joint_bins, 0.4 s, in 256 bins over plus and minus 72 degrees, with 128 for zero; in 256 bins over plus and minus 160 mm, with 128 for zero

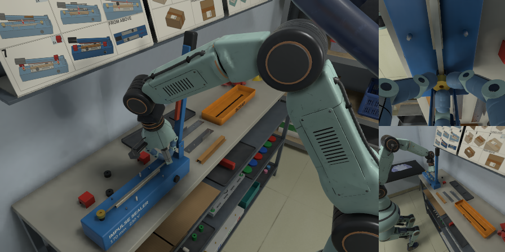R joints -9 17 94 -21 63 54, 475 2 930, -2 -30 -95, 82 -55 15, 12, tips 0 -14 145, 12 7 146, -11 7 144. Torso joints 165. Base. Camera 51 498 1489, 47 -68 -57, -82 -58 1

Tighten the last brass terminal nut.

134 139 109 143 150 185 0 128 128 128 128 128 128 128 128 128 128 128 128 128
